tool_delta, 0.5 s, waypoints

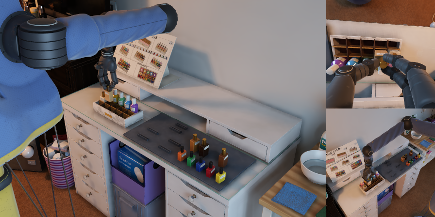R -297 966 1851, -5 100 4, -72 -7 69, 4, tips 0 -13 176, 15 14 178, -15 12 177. Base. Camera 1136, -1 51 86, 100 1 0

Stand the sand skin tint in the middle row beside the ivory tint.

R500502504499499500496t500510496i500491497m500493497 B500500500
